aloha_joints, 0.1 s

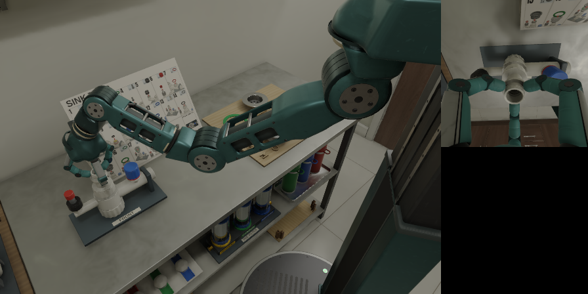R joints -6 47 74 11 -83 166, 657 82 163, 1 0 -100, -92 -39 -1, 35, tips 0 -26 136, 22 13 136, -22 13 136. Torso joints 654. Base. Camera 171 530 783, 21 -70 -68, -96 -27 -2
[-0.108, 0.828, 1.298, 0.184, -1.446, 2.893, 0.23, 0.000, -0.026, 0.136, 0.022, 0.013, 0.136, -0.022, 0.013, 0.136, 0.654, 0.000, 0.000, 0.000]

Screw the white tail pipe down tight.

[-0.111, 0.827, 1.286, 0.178, -1.438, 2.899, 0.26, 0.000, -0.028, 0.138, 0.025, 0.015, 0.139, -0.023, 0.014, 0.139, 0.654, 0.000, 0.000, 0.000]
